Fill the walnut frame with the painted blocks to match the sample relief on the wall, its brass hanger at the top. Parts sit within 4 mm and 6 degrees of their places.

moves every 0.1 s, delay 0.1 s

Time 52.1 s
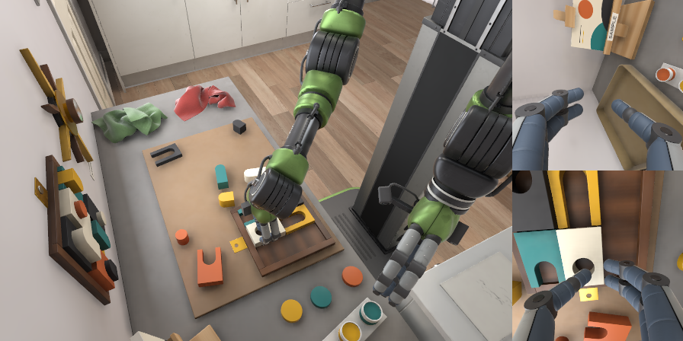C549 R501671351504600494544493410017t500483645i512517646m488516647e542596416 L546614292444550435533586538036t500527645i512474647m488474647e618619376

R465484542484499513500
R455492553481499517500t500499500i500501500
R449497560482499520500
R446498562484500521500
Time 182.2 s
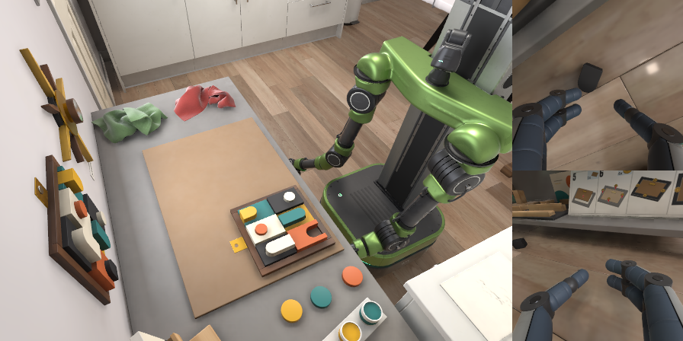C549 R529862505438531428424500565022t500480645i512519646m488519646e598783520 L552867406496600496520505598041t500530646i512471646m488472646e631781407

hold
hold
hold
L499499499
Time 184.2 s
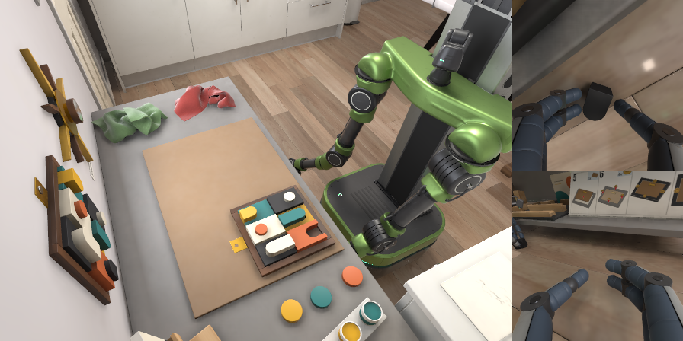C549 R529862505438531428424500565022t500480645i512519646m488519646e598783520 L545876403496600496525505597041t500530646i512471646m488472646e616776404

Lt500495499i500504500m500503500
Lt500495499i500505500m500504500
Lt500495500
Lt500496500i500505500m500504500
Lt500496500i500504500m500504500
Lt500496500i500504500
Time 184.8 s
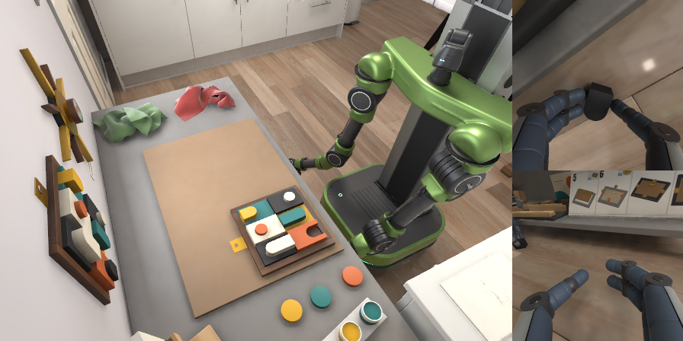C549 R529862505438531428424500565022t500480645i512519646m488519646e598783520 L545876403496600496525505597030t500524645i512477646m488476646e616776404

Lt500500501i500499500m500499500
Lt500496498i500503499m500503499
Lt500491496i500507498m500507498
Lt500487495i500510497m500510497
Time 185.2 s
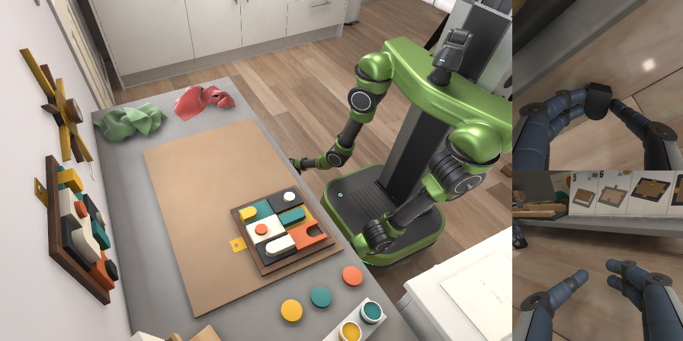C549 R529862505438531428424500565022t500480645i512519646m488519646e598783520 L545876403496600496525505597027t500522645i512478646m488477646e616776404

Lt500489496
Li500510497
Lt500490497
L500498500
L501496500
L503493501
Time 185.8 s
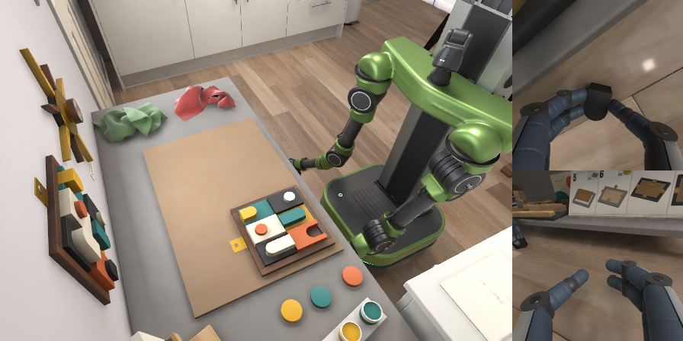C549 R529862505438531428424500565022t500480645i512519646m488519646e598783520 L545876403496600496525505597025t500521644i512479646m488477646e616776404

L506491503
L512489506
L517488508
L523489510
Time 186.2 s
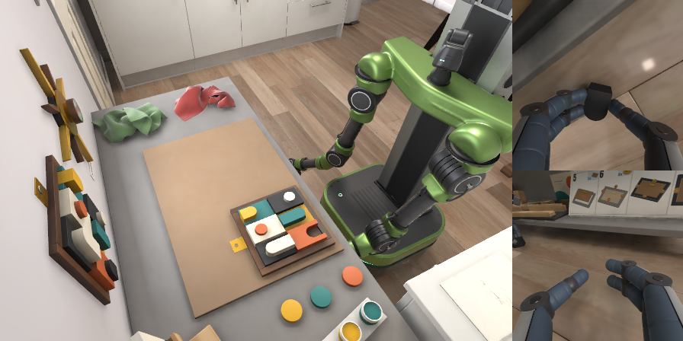C549 R529862505438531428424500565022t500480645i512519646m488519646e598783520 L547873405496600496525505597025t500521644i512479646m488477646e622779405

L525490511
L524492511
L520493509
L515495507
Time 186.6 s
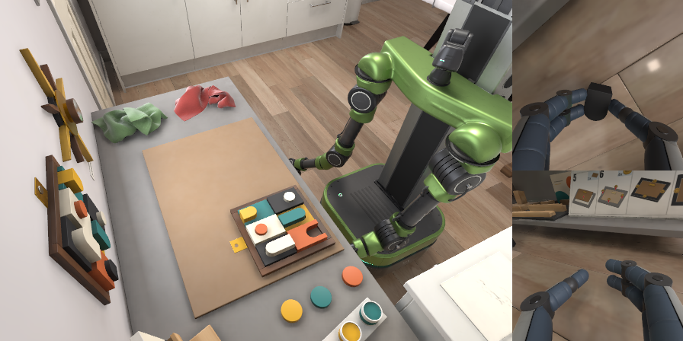C549 R529862505438531428424500565022t500480645i512519646m488519646e598783520 L555870408495600496525505597025t500521644i512479646m488477646e633782408

L509497504
L505498502
hold
hold
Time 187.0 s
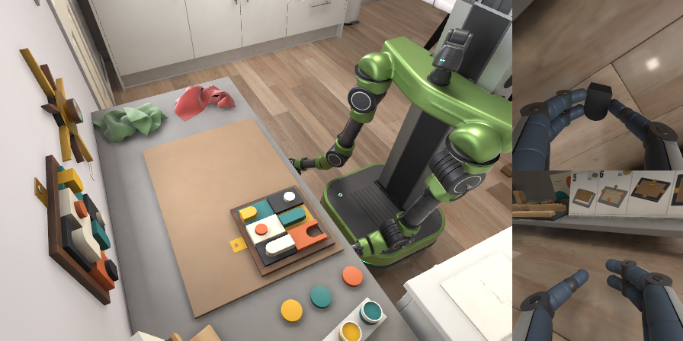C549 R529862505438531428424500565022t500480645i512519646m488519646e598783520 L558869409496600496525505597025t500521644i512479646m488477646e636782409

hold
L499499499499501501500
L498498497498504502500
L497496493496509506500
L495493489493515510500
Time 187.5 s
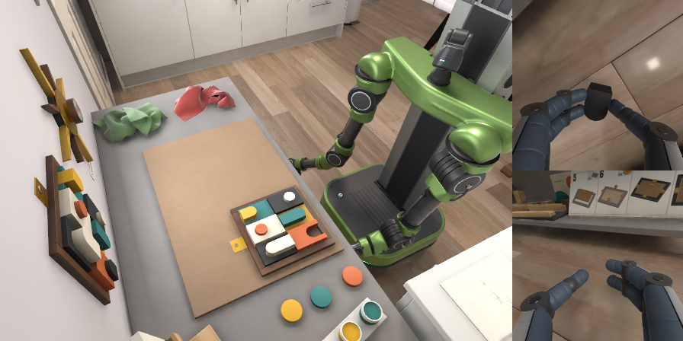C549 R529862505438531428424500565022t500480645i512519646m488519646e598783520 L558869409494600495527506596025t500521644i512479646m488477646e637783409

L493489484490522513500
L490484481488527515500
L491480480486531515500
L491477481486532515500
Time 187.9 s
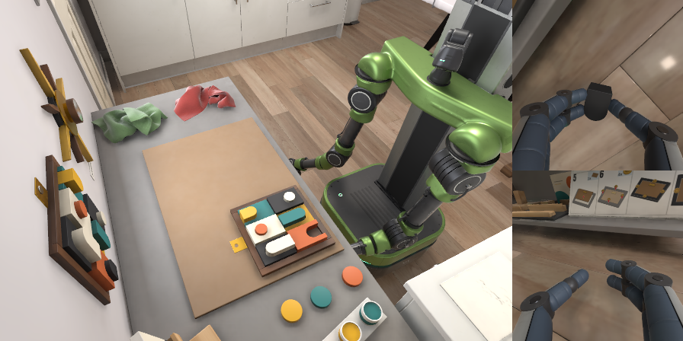C549 R529862505438531428424500565022t500480645i512519646m488519646e598783520 L555865403477597488548522585025t500521644i512479646m488477646e642783410

L493476482485533514500
L494474484485533512500
L496473485485533510500
L497471487484532509500
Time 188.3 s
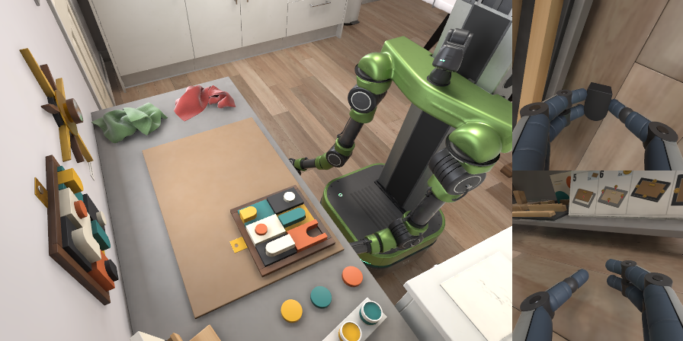C549 R529862505438531428424500565022t500480645i512519646m488519646e598783520 L552857397457589485570543557025t500521644i512479646m488478646e648784411

L500470488484532507500
L501469488484531505500
L504469488484531503500
L506469489484530502500
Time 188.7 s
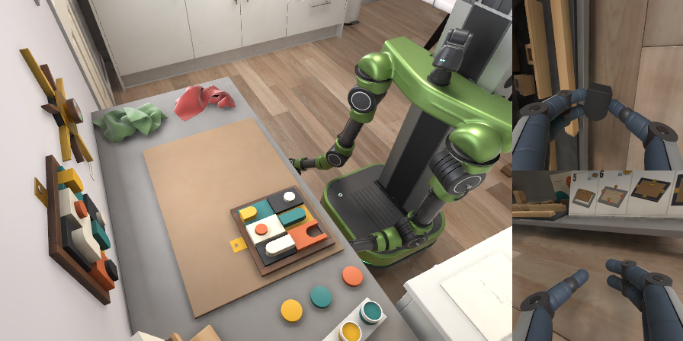C549 R529862505438531428424500565022t500480645i512519646m488519646e598783520 L552847393445583488580556520025t500521644i512479646m488478646e653784412

L509470489484530500500
L511469489483529499500
L513469488483528497500
L515469488483527495500
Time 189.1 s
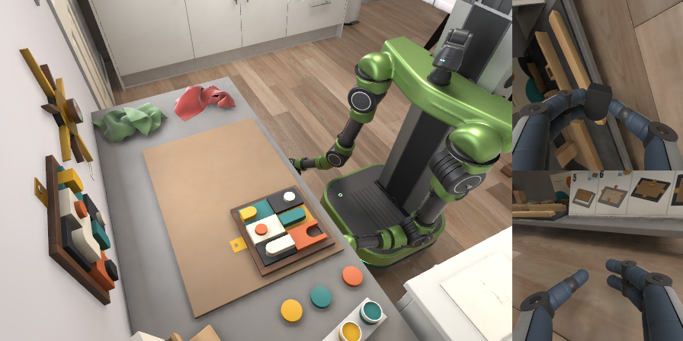C549 R529862505438531428424500565022t500480645i512519646m488519646e598783520 L554837390442581492580556481025t500521644i512479646m488478646e658784413

L517468488483525493500
L520468487483524492500
L522468487483523491500
L523469486484522490500
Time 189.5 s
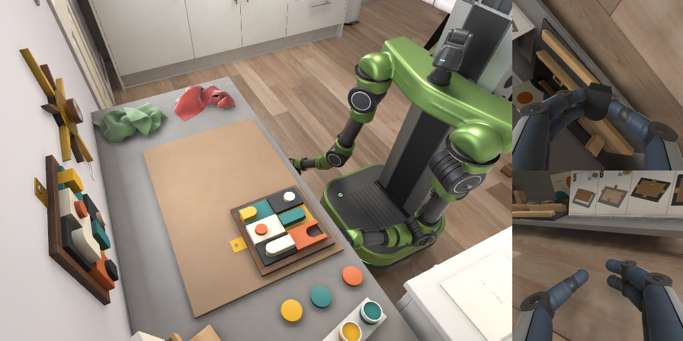C549 R529862505438531428424500565022t500480645i512519646m488519646e598783520 L560826385446584493574543448025t500521644i512479646m488478646e662784413

L522472487486519490500
L520475488488515491500
L515482492491510494500
L510489495494506496500
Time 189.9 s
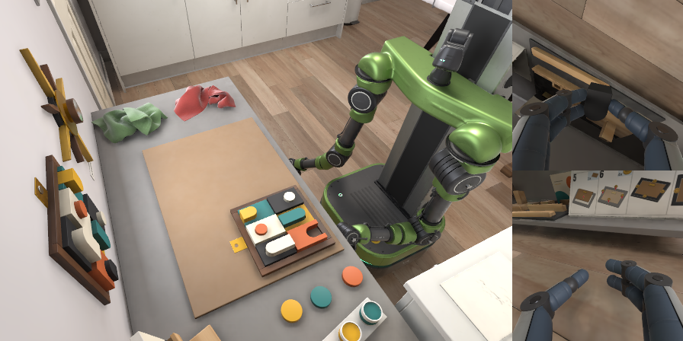C549 R529862505438531428424500565022t500480645i512519646m488519646e598783520 L567817381453588490564526428025t500521644i512479646m488478646e665784414

hold
hold
hold
hold
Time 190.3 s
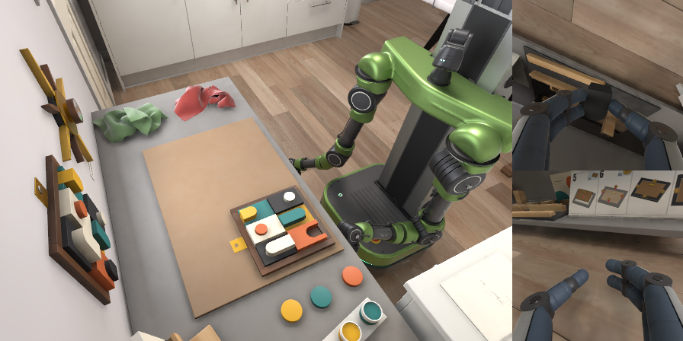C549 R529862505438531428424500565022t500480645i512519646m488519646e598783520 L569816380455589489562522425025t500521644i512479646m488478646e666783414

R500499500 L500499500
R500496500e500497500 L500496500
R500493500e500493500 L500493500e500493500
R500488500e500489500 L500488500e500489500
R500485500e500485500 L500485500t500491498m500510497e500485500
R500480500e500480500 L501481500e500480500
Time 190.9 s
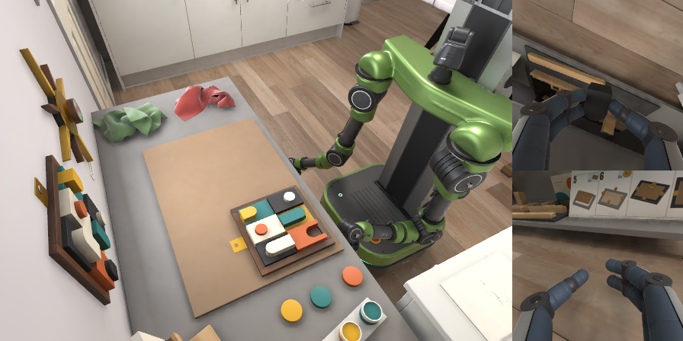C549 R529860505438531428424500565022t500480645i512519646m488519646e598780520 L569813380455589489562522425025t500521644i512479646m488478646e665781414

R501476500e499476500 L501477500e500476500
R501472500e500473500 L501473500e500473500
R500469500e502472498 L500469500e499472500
R500466500e505473496 L500465500e498472500
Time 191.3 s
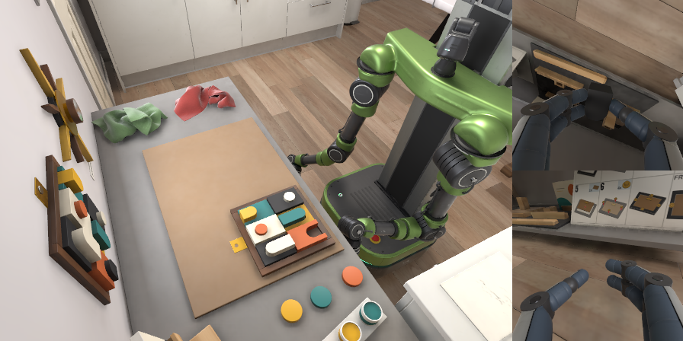C549 R530852505438531428424500565022t500480645i512519646m488519646e599772519 L569805380455589489562522425026t500522645i512480646m488478646e665772414

R500467500e505473496 L500466500e498473500
R500469500e502473498 L501469500e499473500
R500472500e500473500 L501472500e500473500
R500472500e500473500 L501473500e500473500
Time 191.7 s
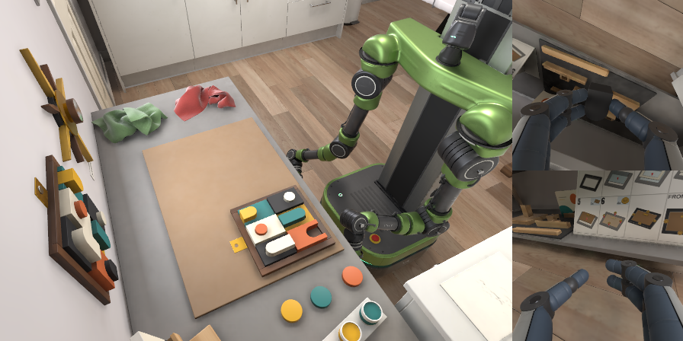C549 R529841505438531428424500565022t500480645i512519646m488519646e600763519 L569795380455589489562522425026t500522645i512480646m488478646e665763414

R500472500e500473500 L500473500e500473500
R500473500e499473501 L500474500e500473500
R500473500e499473500 L500473500e500473500
R500474500e499473501 L501473500e500473500
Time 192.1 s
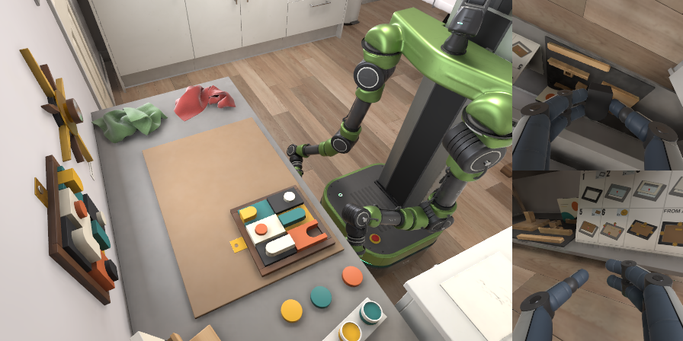C549 R529833505438531428424500565022t500480645i512519646m488519646e600754519 L569786380455589489562522425026t500522645i512480646m488478646e665754414

R500472500e500473500 L501472500e500473500
R501472500e500473500 L501473500e500473500
R501473500e500473500 L500473500e500473500
R501474500e499473501 L500474500e500473500
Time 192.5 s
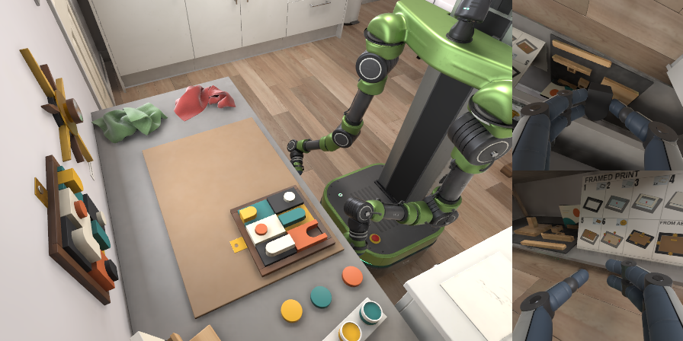C549 R529824505438531428424500565022t500480645i512519646m488519646e600745519 L569777380455589489562522425026t500522645i512480646m488478646e665745414

R500472500e500473500 L500472500e500473500
R500471500e500473500 L501472500e500473500
R500472500e500473500 L501472500e500473500
R500473500e500473500 L501473500e500473500
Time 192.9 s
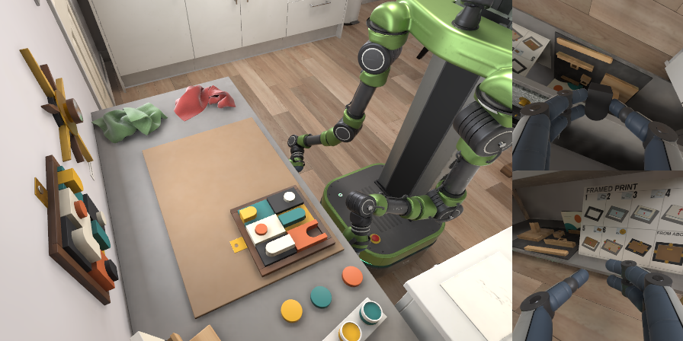C549 R529815505438531428424500565022t500480645i512519646m488519646e600737519 L569768380455589489562522425026t500522645i512480646m488478646e665736414

R500473500e499473501 L501473500e500473500
R500472500e500473500 L500472500e500473500
R501472500e500473500 L500472500e500473500
R501473500e500473500 L500473500e500473500
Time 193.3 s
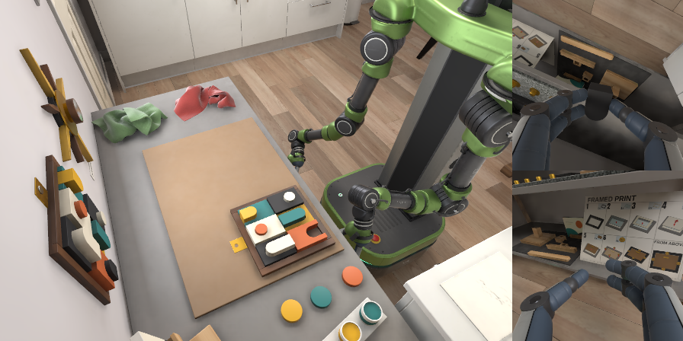C549 R529806505438531428424500565022t500480645i512519646m488519646e600728519 L569759380455589489562522425026t500522645i512480646m488478646e665727414

R501473500e499473501 L501474500e500473500
R500472500e500473500 L501473500e500473500
R500473500e499473501 L501473500e500473500
R500472500e500473500 L501472500e500473500
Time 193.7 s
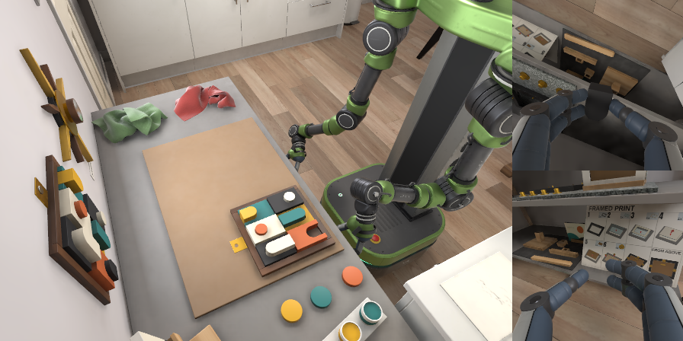C549 R529797505438531428424500565022t500480645i512519646m488519646e600719519 L569750380455589489562522425026t500522645i512480646m488478646e665719414

R500472500e500473500 L501472500e500473500
R500472500e500473500 L501472500e500473500
R501472500e500473500 L501472500t500489497m500508498e500473500
R501473500e500473500 L500473500e500473500
